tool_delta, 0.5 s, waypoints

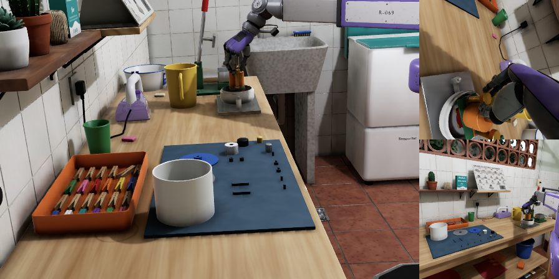R 75 368 1858, -10 96 27, -82 8 -57, 22, tips 15 28 122, 24 65 123, 6 65 122, -8 30 73, -16 31 63. Base. Camera 513, -2 32 95, 100 6 0

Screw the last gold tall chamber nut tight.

R499498500484496450499t500500500i500500500r500499499l500500500
